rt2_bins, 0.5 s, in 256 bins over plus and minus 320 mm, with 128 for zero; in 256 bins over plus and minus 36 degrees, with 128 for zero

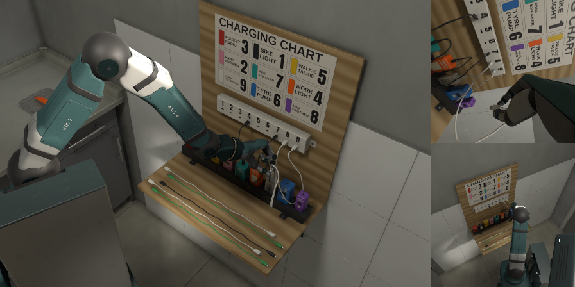R -99 -587 1099, -48 -38 -79, 27 -92 27, 2, tips 16 34 124, 16 57 125, 7 45 62. Base. Camera -767 -12 1989, 64 -37 -67, -51 -86 0

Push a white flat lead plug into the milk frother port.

0 119 97 108 152 134 135 255 128 128 128 128 128 128 128 128 128 128 128 128
